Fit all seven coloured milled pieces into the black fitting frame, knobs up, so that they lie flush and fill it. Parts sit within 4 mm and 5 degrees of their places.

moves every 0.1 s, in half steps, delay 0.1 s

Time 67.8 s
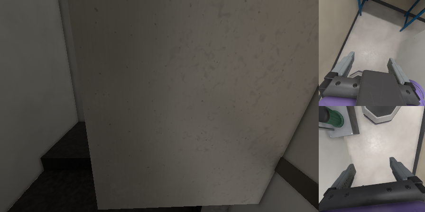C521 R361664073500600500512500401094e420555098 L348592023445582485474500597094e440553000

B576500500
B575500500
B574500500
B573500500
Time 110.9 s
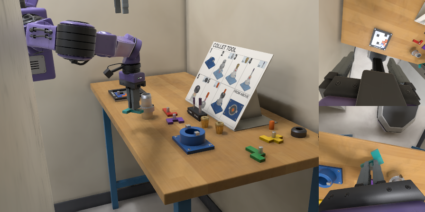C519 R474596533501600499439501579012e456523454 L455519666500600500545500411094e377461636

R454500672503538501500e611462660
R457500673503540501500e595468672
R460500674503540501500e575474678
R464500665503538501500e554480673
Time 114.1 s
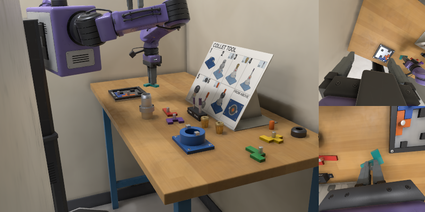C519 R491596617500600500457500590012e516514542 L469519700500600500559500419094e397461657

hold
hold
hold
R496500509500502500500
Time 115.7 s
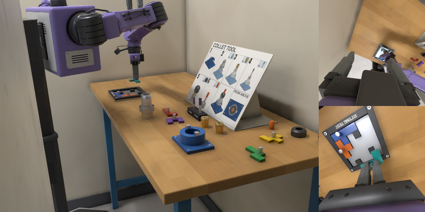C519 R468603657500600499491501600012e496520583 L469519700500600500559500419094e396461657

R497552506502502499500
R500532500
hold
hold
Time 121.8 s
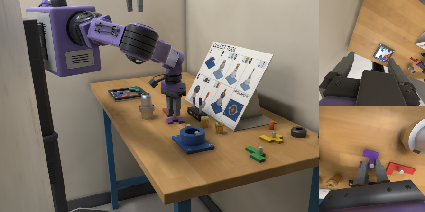C519 R513614549500600499436500577024e489530475 L469519700500600500559500419094e396461657

hold
hold
hold
R500500500500500500476
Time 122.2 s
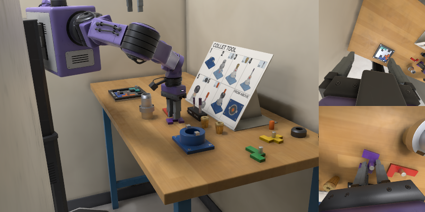C519 R513615549500600500436500576024e489530475 L469519700500600500559500419094e396461657

hold
hold
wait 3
R500488500
R500472500
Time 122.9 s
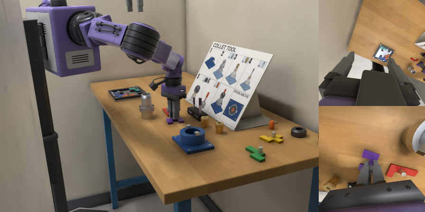C519 R513615549500600500436500576012e489530475 L469519700500600500559500419094e396461657

R500442504500498500500
R498418513500494500500
R493414542500480500500
R484428577500462500500
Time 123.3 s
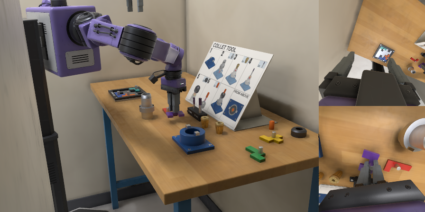C519 R513605551500600500433500575012e487530474 L469519700500600500559500419094e397461657

R475454618500442500500
R464476649500426500500
R453492666501418502500e623436661
R445498673501412502500e608450680
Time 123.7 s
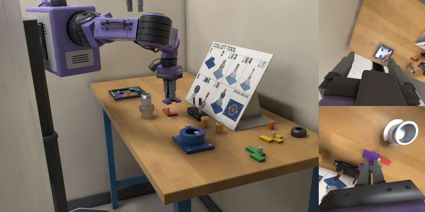C519 R508599571501600499412501548012e504521491 L469519700500600500559500419094e396461657

R434500674501410502500e588466684
R427500673503410501500e565478692
R421500670504410503500e543490690
R416500665504410503500e524502685
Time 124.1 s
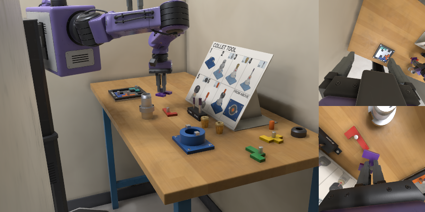C519 R497599599500600499400500497012e516516520 L469519700500600500559500419094e396461657

R408500663504410503500e506510681
R402498660503410501500e489516678
R395498654503410501500e473520674
R393500648503412501500e462530661
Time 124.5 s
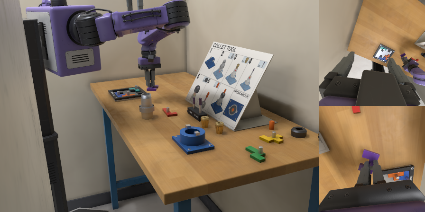C519 R484599620500600499410500457012e515517548 L469519700500600500559500419094e396461657

R399504629503422501500e455530640
R413512608503436501500e456536612
R439534572503456501500
R464554542503474501500
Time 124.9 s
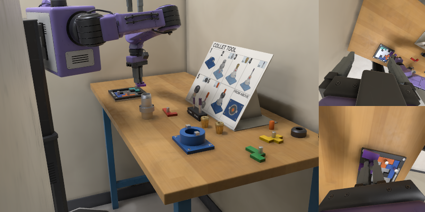C519 R470601638500600499432500427012e508522567 L469519700500600500559500419094e396461657

R484558517
R497550506
R499532503
hold
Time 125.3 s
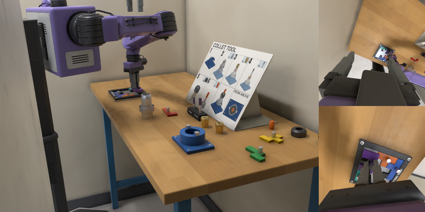C519 R468609640500600500436500423012e506527571 L469519700500600500559500419094e396461657

R500506500
hold
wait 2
R502502499
R502506499
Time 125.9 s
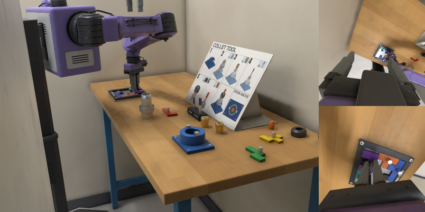C519 R468609640500600500436500423012e506527571 L469519700500600500559500419094e396461657

R502510499
R502512499
R501512497
R499512498e501512497
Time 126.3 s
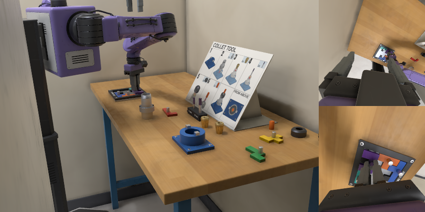C519 R468611640500600500436500423012e506528571 L469519700500600500559500419094e396461657

R500512500e498518501
R500512500e498516501
Re498510501
hold
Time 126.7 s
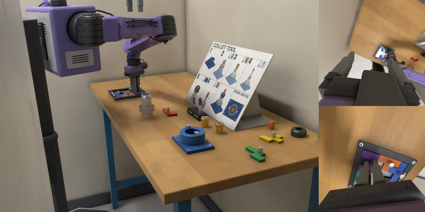C519 R468613640500600500436500423012e506530570 L469519700500600500559500419094e396461657

hold
hold
hold
R500502500500498500510
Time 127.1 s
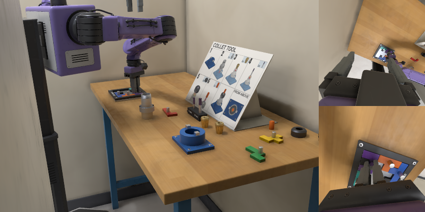C519 R468613640500600500436500423012e506530570 L469519700500600500559500419094e397461657

R500502500500498500507
hold
hold
R500492500
R500482500
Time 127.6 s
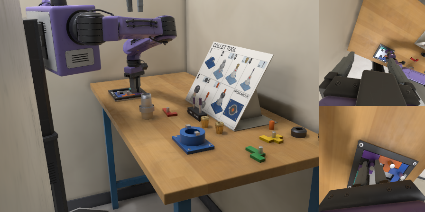C519 R468613640500600500436500423019e506531571 L469519700500600500559500419094e396461657

R503462496500502500500
R506440490
R518436470500508500500e520458465
R536450440500514500500e533464435
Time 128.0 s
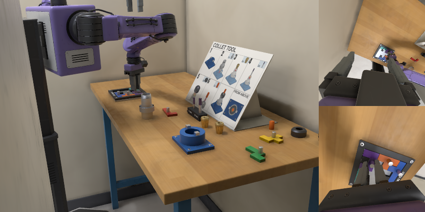C519 R469607640500600500436500423019e508525569 L469519700500600500559500419094e396461657

R558472405498522501513e544472399
R574486376498530501500e546476371
R586496356498534501500e542482346
R592500346498536501500e531486329
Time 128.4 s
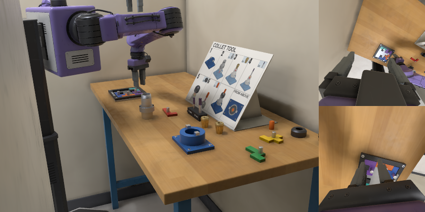C519 R478602626500600500427500431032e515522551 L469519700500600500559500419094e396461657

R593500343498538501500e517492316
R592500342498538501500e499494312
R592500342498538501500e480500311
R591502340497538499500e461508314
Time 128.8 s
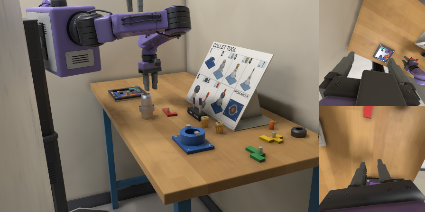C519 R493602603500600501415500447032e516520523 L469519700500600500559500419094e397461657

R594502341497538499500e443518317
R594502341497538499500e426520324
R594502341497538499500
R594502341497538499500
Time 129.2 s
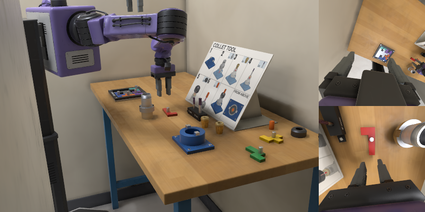C519 R507602579500600501406500465032e507523495 L469519700500600500559500419094e396461657

R593502339497538499500
R593502339498538501500
R593502339498538501500
R593502339498536501500
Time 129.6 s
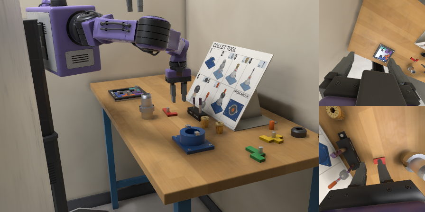C519 R524602553500600501401500486032e492527477 L469519700500600500559500419094e397461657

R593502339497536499500
R593500339497538499500
R595500340497538499500
R595500340498538501500
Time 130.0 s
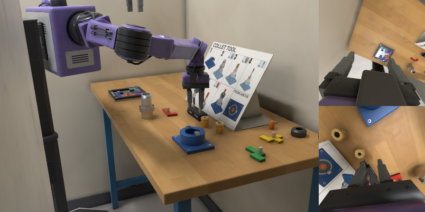C519 R537602532500600501400500503032e481531470 L469519700500600500559500419094e396461657

R595502338498538501500
R595502338499538498500
R593500339499538498500
R594500341499538498500
